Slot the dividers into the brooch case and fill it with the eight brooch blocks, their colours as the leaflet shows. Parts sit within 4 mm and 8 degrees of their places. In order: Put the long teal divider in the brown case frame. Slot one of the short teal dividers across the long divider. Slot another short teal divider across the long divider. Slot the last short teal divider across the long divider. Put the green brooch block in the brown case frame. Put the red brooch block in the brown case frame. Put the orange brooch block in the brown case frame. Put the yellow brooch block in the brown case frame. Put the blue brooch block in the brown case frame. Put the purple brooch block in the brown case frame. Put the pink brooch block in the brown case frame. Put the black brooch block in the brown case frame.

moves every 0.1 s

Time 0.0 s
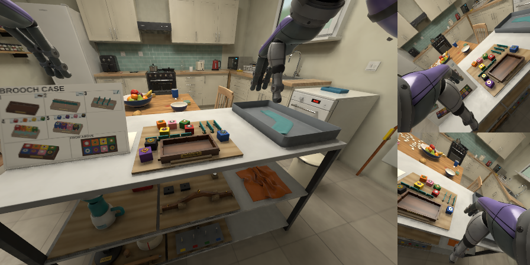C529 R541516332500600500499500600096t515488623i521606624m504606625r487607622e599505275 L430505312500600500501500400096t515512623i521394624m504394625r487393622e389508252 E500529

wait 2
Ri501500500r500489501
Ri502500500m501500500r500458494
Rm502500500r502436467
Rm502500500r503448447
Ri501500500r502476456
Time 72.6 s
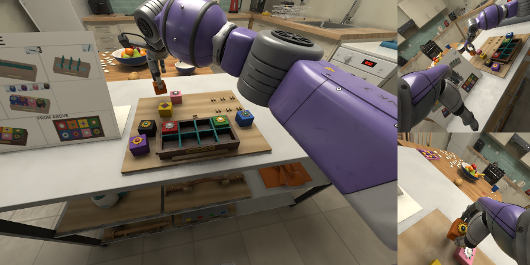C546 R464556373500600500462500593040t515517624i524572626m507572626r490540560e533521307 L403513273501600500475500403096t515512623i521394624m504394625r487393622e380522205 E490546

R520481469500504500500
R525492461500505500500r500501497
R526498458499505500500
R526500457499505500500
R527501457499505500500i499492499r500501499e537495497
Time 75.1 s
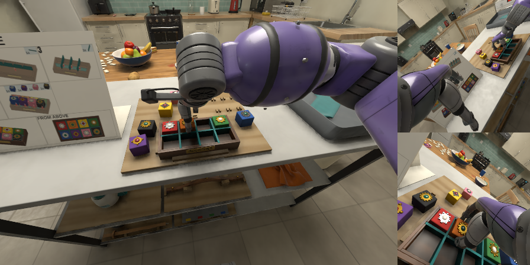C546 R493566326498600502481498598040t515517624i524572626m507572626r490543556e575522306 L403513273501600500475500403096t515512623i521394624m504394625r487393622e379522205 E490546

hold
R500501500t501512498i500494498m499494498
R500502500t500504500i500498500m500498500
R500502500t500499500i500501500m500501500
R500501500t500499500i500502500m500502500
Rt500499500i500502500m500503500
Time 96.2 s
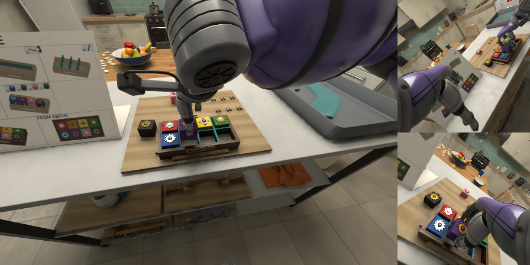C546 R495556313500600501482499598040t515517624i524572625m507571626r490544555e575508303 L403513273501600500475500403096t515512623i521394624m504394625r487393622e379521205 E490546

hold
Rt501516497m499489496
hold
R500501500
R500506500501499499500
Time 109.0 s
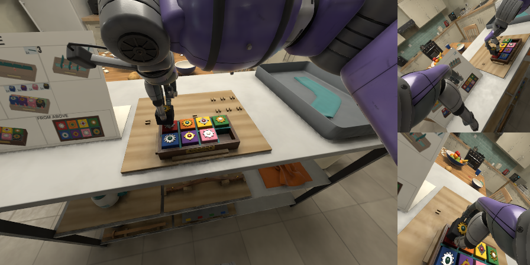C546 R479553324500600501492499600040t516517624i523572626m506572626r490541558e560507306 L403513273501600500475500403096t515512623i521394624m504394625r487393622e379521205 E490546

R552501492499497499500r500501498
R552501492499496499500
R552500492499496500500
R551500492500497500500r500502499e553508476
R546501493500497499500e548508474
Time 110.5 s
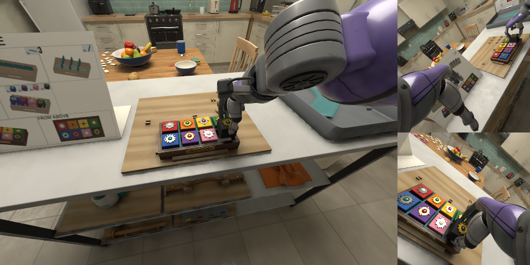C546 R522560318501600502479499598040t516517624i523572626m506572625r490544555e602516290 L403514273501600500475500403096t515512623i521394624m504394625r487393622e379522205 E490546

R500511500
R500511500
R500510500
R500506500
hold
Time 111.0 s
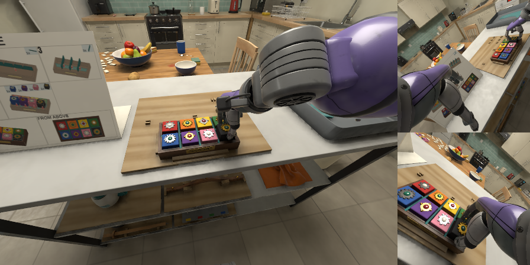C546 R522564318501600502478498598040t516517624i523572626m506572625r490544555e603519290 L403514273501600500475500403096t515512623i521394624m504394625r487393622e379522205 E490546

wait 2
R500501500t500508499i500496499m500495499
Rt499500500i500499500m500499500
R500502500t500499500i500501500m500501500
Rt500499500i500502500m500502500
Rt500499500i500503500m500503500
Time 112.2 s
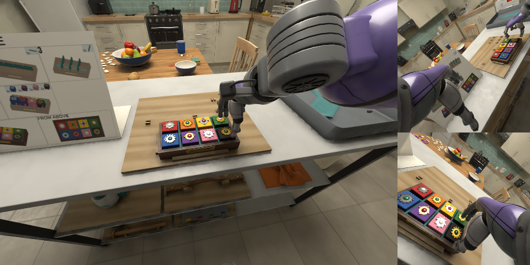C546 R523557318501600502478498598064t515507624i524586626m506586626r490541561e603516289 L403514273501600500475500403096t515512623i521394624m504394625r487393622e379522205 E490546

R524467510r500499505e517488480
R532473513
R530480512
R523485509
R514491506
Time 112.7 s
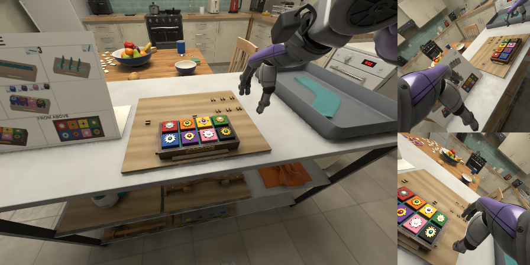C546 R537543324501600502478498598064t515507624i524587626m506586626r490540566e612514279 L403514273501600500475500403096t515512623i521394624m504394625r487393622e379522205 E490546

R505496503
R501499501
hold
hold
hold
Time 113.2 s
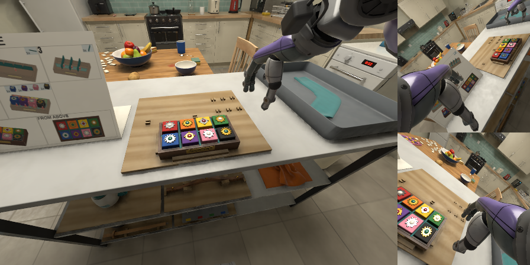C546 R538542325501600502479498598064t515507624i524587626m506586626r490540566e613514278 L403514273501600500475500403096t515512623i521394624m504394625r487393622e379522205 E490546

hold
hold
hold
hold
hold
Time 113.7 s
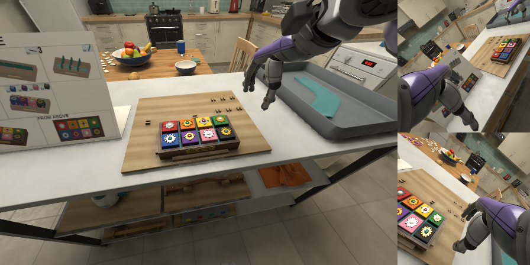C546 R538542325501600502479498598064t515507624i524587626m506586626r490540566e613514278 L403514273501600500475500403096t515512623i521394624m504394625r487393622e379522205 E490546

done
